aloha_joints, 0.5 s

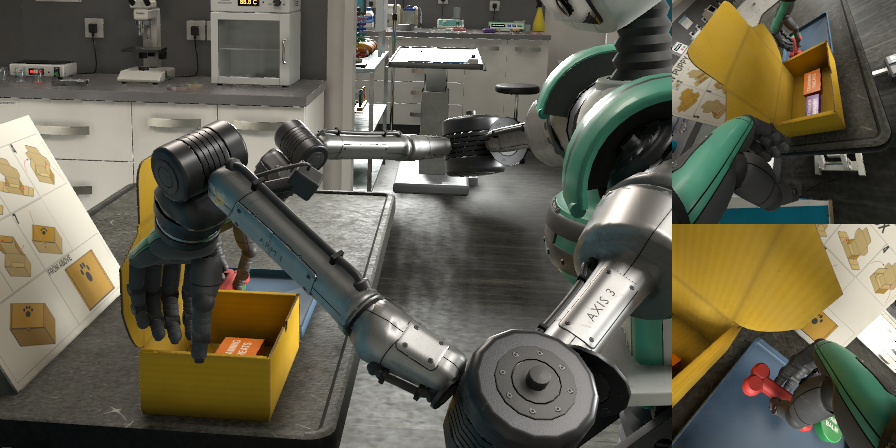R joints 67 55 -64 108 49 -69 47, 556 -194 56, 0 1 -100, 100 9 1, 13, tips 16 30 125, 21 58 126, 4 58 125, -13 57 121, -28 54 109. L joints 46 52 -21 106 84 -88 -27, 488 226 134, 0 1 -100, -48 88 1, 41, tips 15 -19 125, 21 -75 125, 4 -75 126, -12 -76 121, -28 -78 109. Torso joints 260. Base. Camera 238 1121 484, 12 -96 -25, -99 -13 2
[0.809, 0.899, -0.370, 1.845, 1.466, -1.533, -0.476, 0.43, 0.015, -0.019, 0.125, 0.021, -0.075, 0.125, 0.004, -0.075, 0.126, -0.012, -0.076, 0.121, -0.028, -0.078, 0.109, 1.162, 0.958, -1.111, 1.882, 0.849, -1.204, 0.820, 0.14, 0.016, 0.030, 0.125, 0.021, 0.058, 0.126, 0.004, 0.058, 0.125, -0.013, 0.057, 0.121, -0.028, 0.054, 0.109, 0.260, 0.000, 0.000, 0.000]

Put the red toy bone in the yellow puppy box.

[0.810, 0.898, -0.371, 1.843, 1.466, -1.533, -0.477, 0.43, 0.015, -0.019, 0.125, 0.021, -0.075, 0.125, 0.004, -0.075, 0.126, -0.012, -0.076, 0.121, -0.028, -0.078, 0.109, 1.228, 0.862, -1.088, 2.133, 0.806, -1.535, 1.095, 0.00, 0.017, 0.044, 0.120, 0.021, 0.050, 0.124, 0.004, 0.055, 0.124, -0.013, 0.056, 0.120, -0.028, 0.054, 0.109, 0.260, 0.000, 0.000, 0.000]
